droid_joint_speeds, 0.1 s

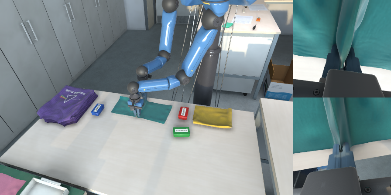R joints -34 12 93 0 -105 -11, 436 22 843, 0 0 -100, 71 -71 0, 4. L joints -11 19 78 0 -97 -124, 540 123 815, 0 0 -100, -71 71 0, 14. Torso joints 704. Base. Camera 823 1029 1713, -29 -72 -63, -90 43 -8

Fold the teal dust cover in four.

[0.00, 0.00, 0.00, 0.00, 0.00, 0.00, 1.00, 0.00, 0.00, 0.00, 0.00, 0.00, 0.00, 0.93, 0.000, 0.000, 0.000, 0.00]
